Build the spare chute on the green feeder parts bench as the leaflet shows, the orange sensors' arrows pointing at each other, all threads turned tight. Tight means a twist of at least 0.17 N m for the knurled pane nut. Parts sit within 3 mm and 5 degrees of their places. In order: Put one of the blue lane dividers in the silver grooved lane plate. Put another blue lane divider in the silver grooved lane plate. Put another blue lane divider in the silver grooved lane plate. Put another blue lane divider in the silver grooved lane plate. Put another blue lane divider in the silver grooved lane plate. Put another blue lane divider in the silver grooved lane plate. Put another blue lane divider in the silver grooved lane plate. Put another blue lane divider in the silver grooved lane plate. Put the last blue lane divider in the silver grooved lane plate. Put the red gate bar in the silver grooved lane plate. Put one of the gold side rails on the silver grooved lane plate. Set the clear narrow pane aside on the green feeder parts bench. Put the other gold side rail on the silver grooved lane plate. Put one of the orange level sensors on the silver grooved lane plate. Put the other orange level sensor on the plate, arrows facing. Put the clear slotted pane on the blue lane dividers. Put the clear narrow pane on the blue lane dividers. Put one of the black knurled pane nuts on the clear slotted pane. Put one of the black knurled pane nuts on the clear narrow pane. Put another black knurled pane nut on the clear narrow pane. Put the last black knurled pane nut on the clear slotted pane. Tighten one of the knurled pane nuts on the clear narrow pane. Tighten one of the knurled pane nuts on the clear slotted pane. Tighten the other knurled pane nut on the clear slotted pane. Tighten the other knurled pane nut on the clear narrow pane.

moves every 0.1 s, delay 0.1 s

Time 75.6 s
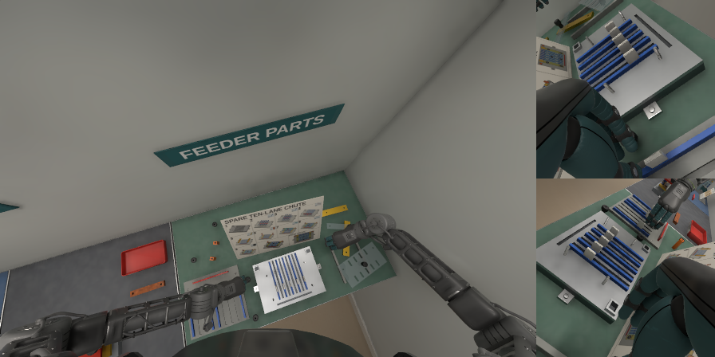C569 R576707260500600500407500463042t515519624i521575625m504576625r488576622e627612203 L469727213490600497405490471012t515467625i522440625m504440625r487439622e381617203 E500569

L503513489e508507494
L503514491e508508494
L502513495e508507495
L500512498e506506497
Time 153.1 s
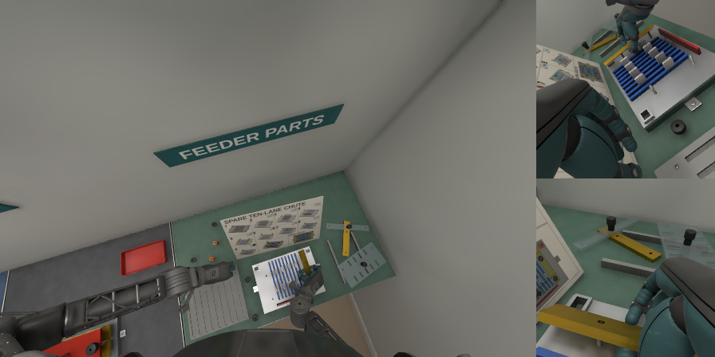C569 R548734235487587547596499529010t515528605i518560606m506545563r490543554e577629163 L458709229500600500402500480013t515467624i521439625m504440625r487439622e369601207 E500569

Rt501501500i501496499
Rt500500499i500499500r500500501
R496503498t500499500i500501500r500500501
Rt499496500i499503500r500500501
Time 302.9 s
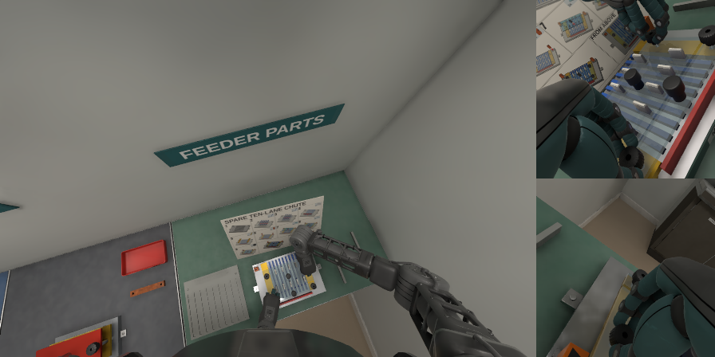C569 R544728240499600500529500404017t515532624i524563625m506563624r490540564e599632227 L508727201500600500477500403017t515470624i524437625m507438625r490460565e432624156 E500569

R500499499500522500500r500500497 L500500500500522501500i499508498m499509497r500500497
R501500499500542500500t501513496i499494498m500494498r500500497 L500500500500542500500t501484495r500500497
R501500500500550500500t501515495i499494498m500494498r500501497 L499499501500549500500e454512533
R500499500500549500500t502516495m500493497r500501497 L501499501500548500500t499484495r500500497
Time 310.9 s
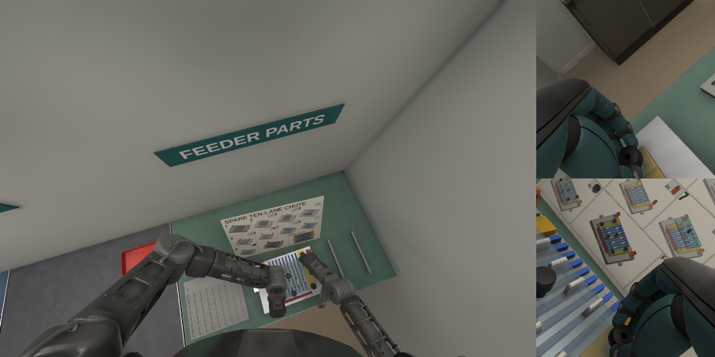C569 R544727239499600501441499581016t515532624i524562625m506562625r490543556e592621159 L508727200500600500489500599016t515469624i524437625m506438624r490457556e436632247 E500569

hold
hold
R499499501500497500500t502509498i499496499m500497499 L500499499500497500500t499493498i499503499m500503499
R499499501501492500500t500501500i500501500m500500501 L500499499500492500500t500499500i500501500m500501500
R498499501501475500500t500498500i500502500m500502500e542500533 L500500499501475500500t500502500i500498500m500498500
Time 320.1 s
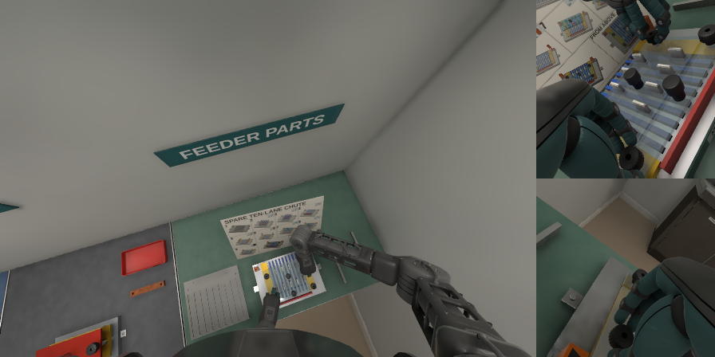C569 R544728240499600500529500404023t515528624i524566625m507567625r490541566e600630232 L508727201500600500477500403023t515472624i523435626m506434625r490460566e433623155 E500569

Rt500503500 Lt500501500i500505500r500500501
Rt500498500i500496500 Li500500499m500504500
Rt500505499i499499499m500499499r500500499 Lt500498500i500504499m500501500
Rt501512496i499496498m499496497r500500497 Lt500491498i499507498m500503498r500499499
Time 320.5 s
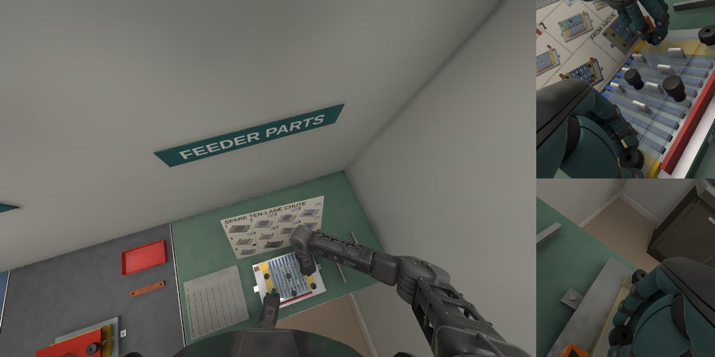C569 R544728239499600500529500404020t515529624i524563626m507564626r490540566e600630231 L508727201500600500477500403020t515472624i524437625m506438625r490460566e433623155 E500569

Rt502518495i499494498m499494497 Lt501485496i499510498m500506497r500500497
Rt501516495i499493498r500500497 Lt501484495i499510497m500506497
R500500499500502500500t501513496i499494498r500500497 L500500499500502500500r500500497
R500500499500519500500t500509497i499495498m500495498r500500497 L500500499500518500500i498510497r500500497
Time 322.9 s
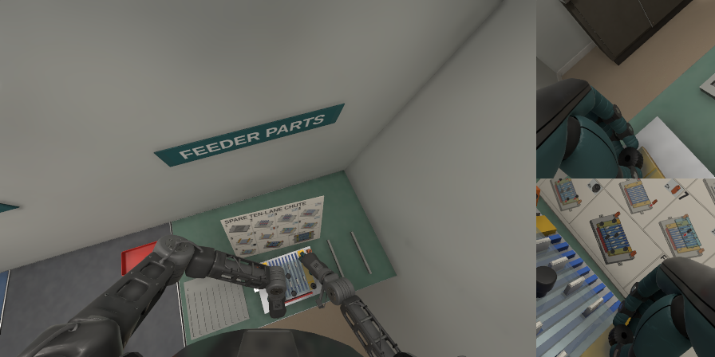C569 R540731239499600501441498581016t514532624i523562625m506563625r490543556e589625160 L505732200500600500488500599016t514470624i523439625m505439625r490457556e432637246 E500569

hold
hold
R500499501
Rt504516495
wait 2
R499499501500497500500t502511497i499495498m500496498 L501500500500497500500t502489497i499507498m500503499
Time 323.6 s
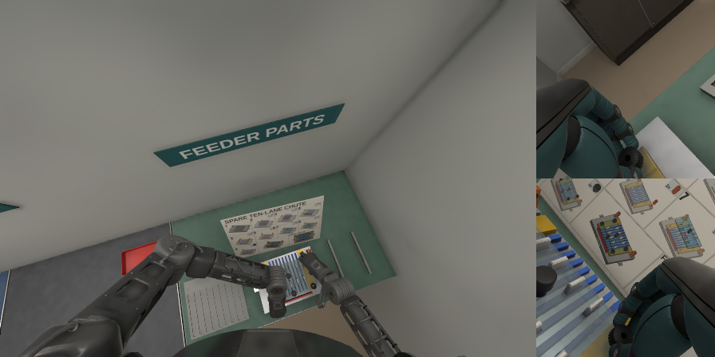C569 R544728239499600501441498581016t516531624i523562625m506562625r490543556e593621160 L508728200500600500489500599016t515470624i523439625m505439625r490457556e436633246 E500569

R499499502500491500500t500503500i500499500m500499500 L501500500500491500500t500497500i500502500m500501500
R498499502501475500500t500499500i500502500m500502500e545500537 L500500500500475499500t500501500i500498500m500498500
R499499501501459500500t499498499i500504500m500504500e559499560 L500500500501459499500t500503500i500496500m500496500
R500500501500450499500t499496499i500507500m500507500r500500501e559496578 L499500501500450500500t501505499i500492499m500493500r500500501
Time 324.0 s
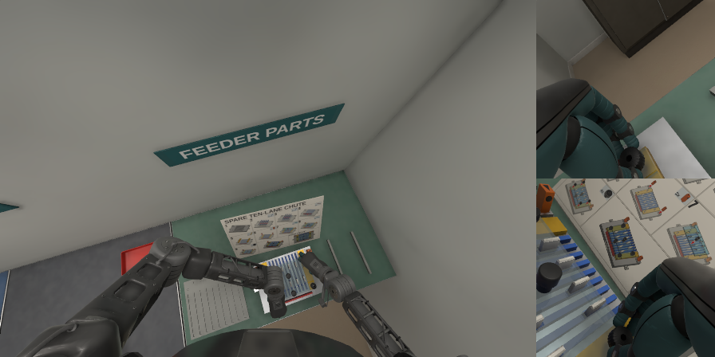C569 R544727239499600502423498564021t516528625i523563625m506563624r490543556e608621173 L509728200500600500465500594019t514472625i524437626m505438625r490457556e426634242 E500569

R503500501499448499500r500498505e543495580 L499500501500448499500t501506500i500493500m500494501r500501505e451505452
R504500500499449500500t499498500m500503501r500497506 L499500500500449499500t501503500i500496500m501496501r500503506
R502500498499450500500r500498506 L498500498501451499500m501498500r500502507
R501501498499452500500r500499505 L498500500501453500500t500499500r500501505e476500424
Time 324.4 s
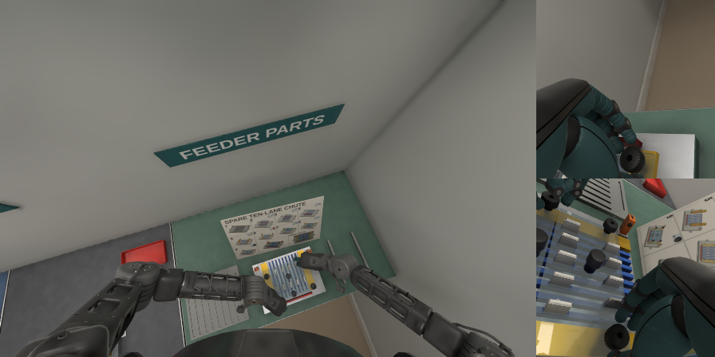C569 R544727240499600502400499497031t515524624i523569625m506569625r490540561e619621200 L509727200500600500411500547031t515477624i524430625m506431626r490459561e409636219 E500569

R500500500499454500500 L497501500501455500500m500499500e486497429
R500500500499456500500r500500502 L499501501501456499500r500500502e497494431
R501500500499456500500t500501500 L500501500501456499500e506492429
R500500500499456500500 L500500499501456500500e516489431
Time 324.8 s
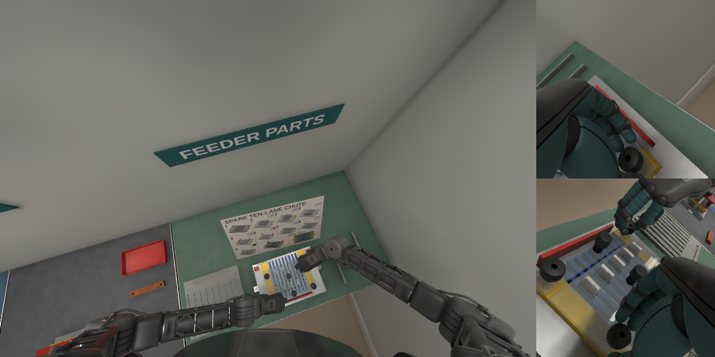C569 R544727240499600501422500437032t515523624i523570625m506569625r490540565e615625214 L509727200500600499401500484031t515477624i524430625m506430625r490460566e407633190 E500569

R499500501499455499500 L500500500501455500500e529484426
R499500500499453499500 L500500500501453500500e543479423
R499501499500451500500 L499501498501450501500e552478433
R500501500500448500500 L499501499501447501500
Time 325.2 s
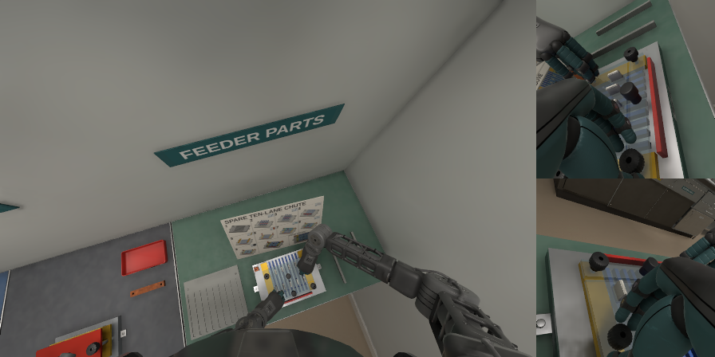C569 R544728240499600500478500402031t515524624i523570625m506569625r490540566e606629227 L509728200500600499432500427031t515476624i524430625m506430625r490460566e422626162 E500569

R500500501500455499500 L500500500501454500500
R499500501500474499500 L500499501501473500500
hold
hold
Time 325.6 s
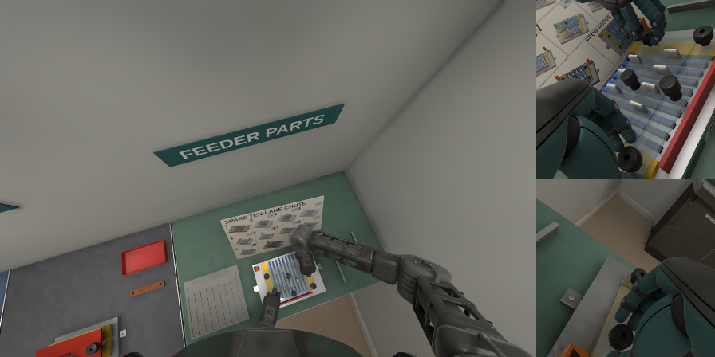C569 R544728240499600500529500404031t515524624i523570625m506569625r490540566e600630233 L508727200501600500477500403031t515476624i524430625m506430625r490460566e433623155 E500569

hold
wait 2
R500500499
hold
hold
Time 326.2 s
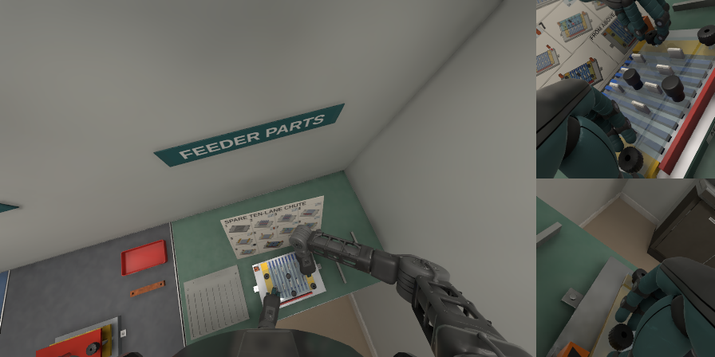C569 R544728239500600500529500404031t515524624i523570625m506569625r490540566e600630232 L508727201500600500477500403031t515476624i524430625m506430625r490460566e433623155 E500569

hold
Rt500509500i500491500m500490500 Lt500490500i500509500m500510500
Rt500503500i500499500m500498500 Lt500496500i500501500m500502500
Ri500498500m500497500 Lt500498500i500502500m500502500
Rt500499500i500495500m500499500 Li500505500m500506500
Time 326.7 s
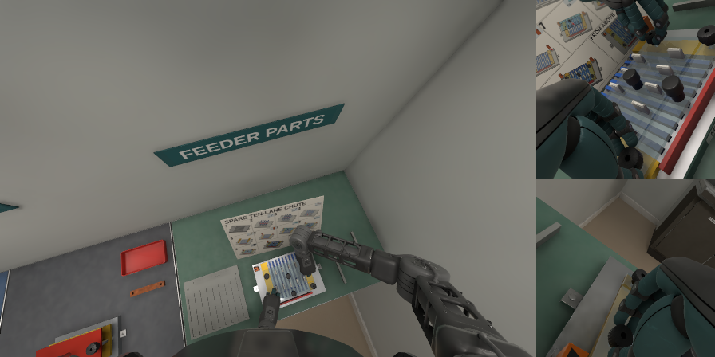C569 R544728239500600500529500404023t515528624i523566625m506565626r490540566e600630232 L508727200500600500477500403023t515472625i524434625m506434625r490460566e433623155 E500569

Ri500495500m500499500 Li500505500m500505500
Ri500494500 Li500506500m500505500
R500501500t501506499i500497499m500496499 Lt500495499i499502499m500503498
Rt501512497i499494498m500493498r500501498 Lt501490497i499504498m500505497r500500498
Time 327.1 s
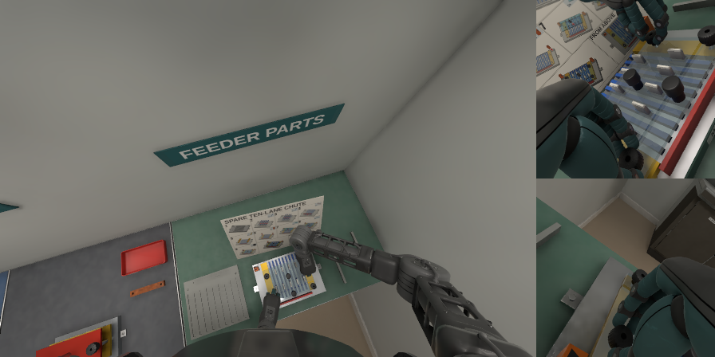C569 R544728239500600500529500404020t515528624i524562626m506564626r490540566e600630232 L508727201500600500477500403018t515472625i524439626m506439626r490460566e433623155 E500569

Rt501513496m500493497r500500497 Lt501486496i499505498m500507497r500500497
Rt501511497i499495498m500495498r500500497 Lt501488497m500506497r500500497
R500500500500508500500t501511497i499493498m500494498r500500497 L500500500500508500500t501490497r500500497e488505508
R500500500500528500500r500500497 L500500499500528501500m499507497r500500497e467510520
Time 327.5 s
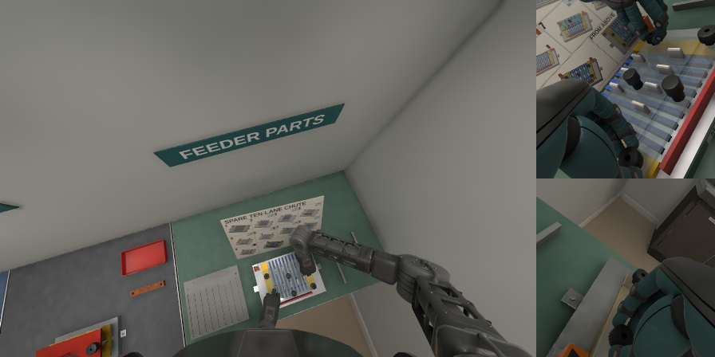C569 R544728239500600500520500402017t515530624i524562625m506562625r490540561e600630232 L508728201500600500469500405016t515470624i524439625m507439625r490460562e432624156 E500569

R500500500500545500500i499494498r500500497 L500500499500545501500r500500497
R500499500500551500500 L500500499500550500500t500488497i499506498r500500497e453514540
R500499500500549501500r500501497 L500499500500549499500t500486496i499507497m500507497r500499497
R501500501501546501500 L500499500499546500500t500490497i499505498m500506498
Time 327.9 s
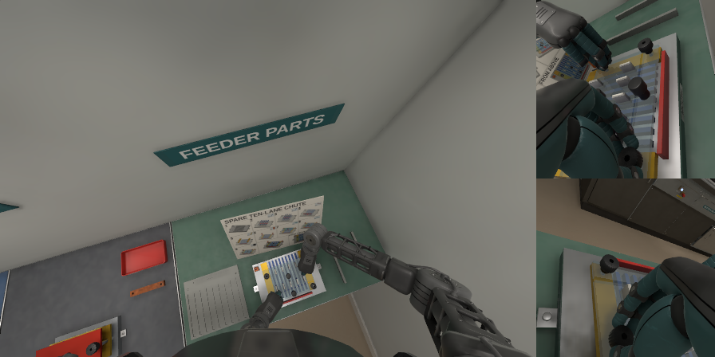C569 R544728239500600500459500409017t514530624i524561625m507562625r490541558e609627222 L508728200500600501420500440016t516470624i524439625m506439625r490459558e413630173 E500569

R501499500501544500500 L500500500499544501500t500488497i499506499m500507498r500499498e472515578
R501499500500543500500t503511497r500501499 L500500500499544501500t500485496i498507498m500508497r500499499e483511576
R501500500500543500500t503513497i498493498m499492497 L500500500499544500500i498508498r500499499e493507573
R501500500501544500500t503515496r500501499 L500500500499544500500r500499499e503504571
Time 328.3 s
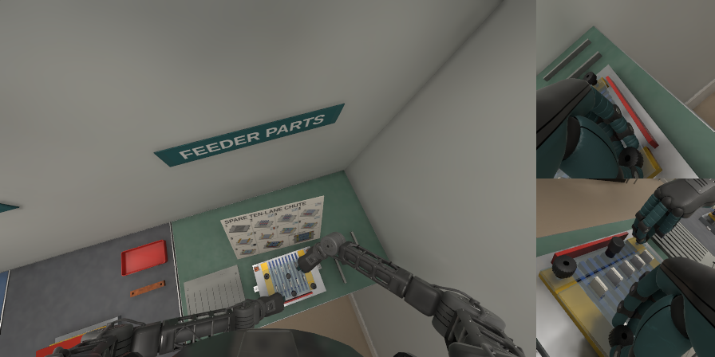C569 R544728239500600500409500458017t514531624i524562625m506562626r490542556e617624209 L509728200500600501400500507016t515470624i523439625m506439625r490458556e406635203 E500569

R501499500501545500500t503516495i498491497m499491496r500501499 L500500500499546501500t500485495i499508497e513502568
R500499500501547501500m500491496 L501500500499548501500e524499570
R500500500501549501500e497494453 L501500500499550501500
R498499500501550500500 L501500500499552501500e546493567
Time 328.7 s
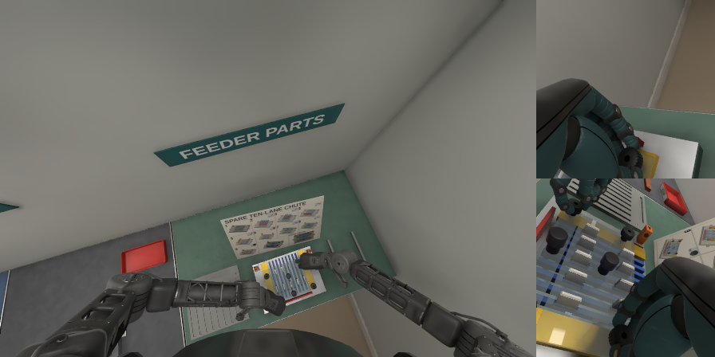C569 R544728239499600501401499516016t515531624i524562625m506562625r490543556e619620193 L508728200500600501422499562016t515470624i524439625m506439625r490457556e414635231 E500569

R497499500500551500500t502511497i498493498m500493497 L501500500499552501500
R498499500500550501500e438504418 L501499500499551501500
R500499500501544500500t503515496e433500432 L501499500499544501500e542500511
R501499499501526499500t503517495i499493498m500493497 L502499500500526501500t500488497i499505499m500506498
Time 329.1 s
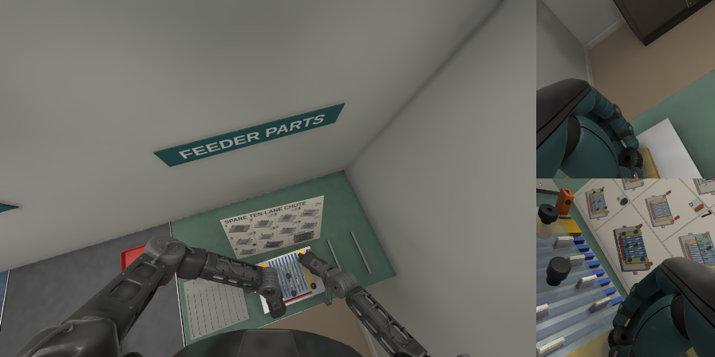C569 R544728239498600501435498576017t515530624i523562625m506561625r490543556e598621163 L508728200500600501481499598016t515470624i524439625m506439625r490457556e434632246 E500569

Rt503516495 Lt499490498i499505499m500505498
Rt503513496 L502500501500501500500t500487497m500506498
L501500500t499489497m500505498
Rt502513496
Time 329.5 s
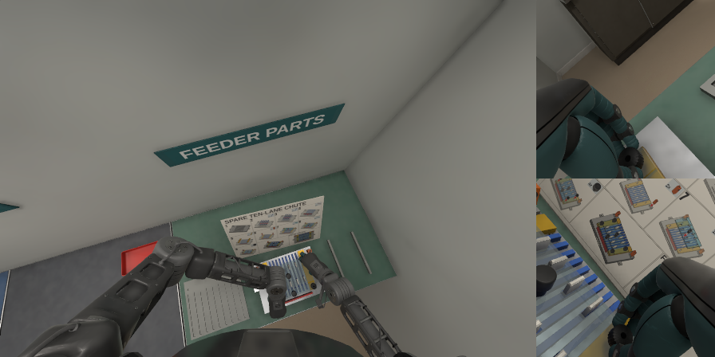C569 R540732239499600502440498580016t515531624i524562626m507562625r490543556e590625160 L505732200500600500488500599016t515470624i524439625m506439625r490457556e432637245 E500569

R499499500500499500500t501507498i499495498m499496498 Lt499493498i499503499m500504499
R499499500500497500500t500502500i500499500m500499500 L501500500500497500500t500498500i500501500m500501500
R499499500500489500500t500499500i500502500m500502500e522500516 L501500500500489500500t500501500i500498500m500498500
R499499501500472500500t500497500i500504500m501504500e548500542 L501500500500472500500t500503500i500496500m500496500
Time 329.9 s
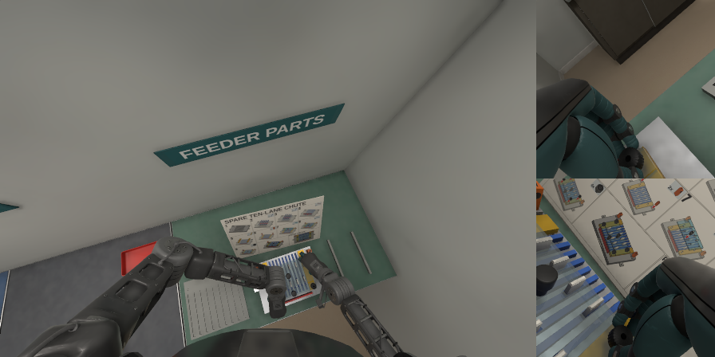C569 R544727239499600502436498576020t515529625i524563626m506563626r490543556e597621163 L509728200500600500482500598019t515472625i524438626m506438626r490457556e434633245 E500569

R500500501499458500500t501495500i500508500m500507500r500500501e560498565 L500500501500458500500t500506500i500492500m500492500r500500501
R501500501500452500500t501495500m500506500r500499505e556495579 L498500500500452499500t500506500i500493500m500493500r500501505
R502501499499451500500i500504500e540495577 L499500500501451499500t500503500i500496500e453505452
R504501499499451500500t500499500r500499505 L500500499500451499500t500500499r500501505
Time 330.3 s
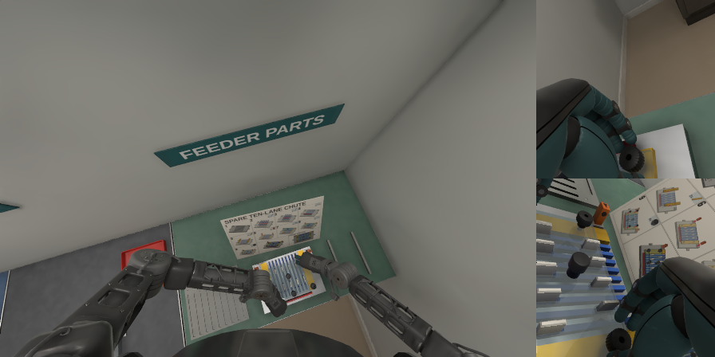C569 R544728239500600502403499523032t515523624i524570626m507570625r490542560e618620191 L509728200500600500427499568032t515478625i524430625m506430626r490458560e416635232 E500569

R502500500499451500500t500501500r500499505 L499500499500452499500t500499500r500501505
R500500500499452500500i500499500r500499505 L498500500501453499500r500501505e477499425
R499500500499454500500r500499503 L498501499501455500500e487496428
R499500501499456500500 L500500499501456500500e498494430
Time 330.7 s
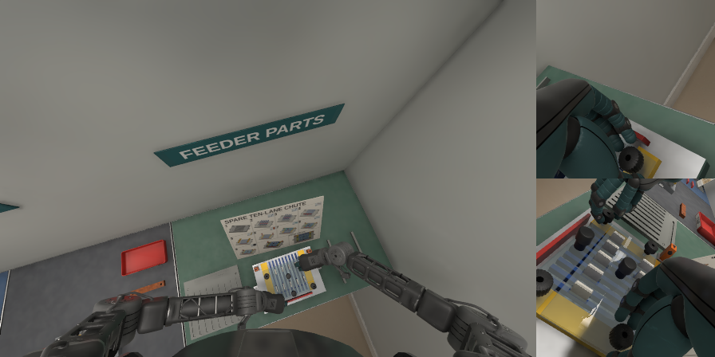C569 R544728239499600501410500456031t516524625i524570626m507570625r490541565e618622209 L509728200500600500400500507032t515477625i524430625m506430626r490460566e406635204 E500569

R499500501499456500500 L500500499501456500500e507491429
R499500500499457500500 L500500499501456500500e516488429
R499500500500456500500 L501500500501455499500e530484424
R500500500500454500500 L501500500501454500500e544478423
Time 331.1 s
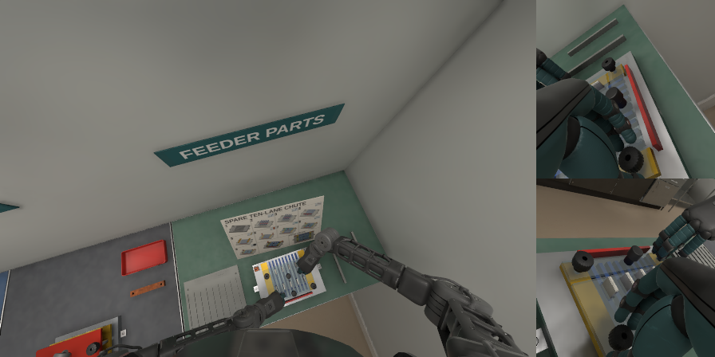C569 R544728239499600501453500412031t516524625i524569626m507570625r490540566e611627221 L509728201500600500415500447032t515477625i524430625m506430626r490460566e412631175 E500569

R500500500500453499500 L499500497501452501500e552476433
R499500501499451499500 L499501498501450501500e550483457
R499500501499454499500 L500500500501453500500e539494482
R499500501500471500500 L501499501501470500500
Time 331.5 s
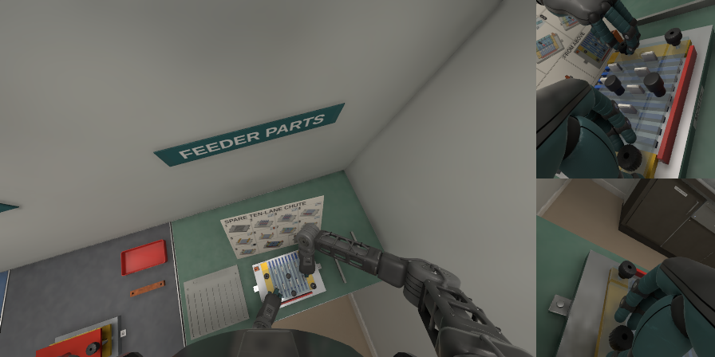C569 R544728239499600500520500402031t516524625i524569626m507570625r490540566e601629232 L508728200500600500468500405032t515477625i524430625m506430626r490460566e430624157 E500569

R500500500
hold
hold
Rt499507500i500492500m500493500 Lt500492500i500507500m500508500
Rt500502500i500498500m500499500 Lt500497499i500501499m500502499
